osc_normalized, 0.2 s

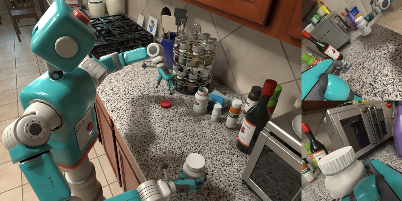R 431 17 89, 15 96 -22, 99 -15 3, 62, tips 10 -4 82, 14 68 82, 2 66 83, -9 67 80, -19 65 70. L 249 323 152, -5 -21 -98, -89 45 -5, 63, tips 10 7 81, 14 -70 82, 3 -70 82, -8 -70 80, -19 -68 68. Camera 434 -414 674, -25 76 -61, 95 31 0

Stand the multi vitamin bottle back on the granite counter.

[0.035, -0.052, -0.103, -0.007, -0.002, -0.011, -0.47, 0.000, 0.000, 0.000, 0.000, 0.000, 0.000, 0.000, 0.000, 0.000, 0.000, 0.000, 0.000, 0.000, 0.000, 0.000, -0.052, 0.117, -0.061, -0.060, -0.010, 0.562, -1.00, 0.000, 0.000, 0.000, 0.000, 0.000, 0.000, 0.000, 0.000, 0.000, 0.000, 0.000, 0.000, 0.000, 0.000, 0.000]
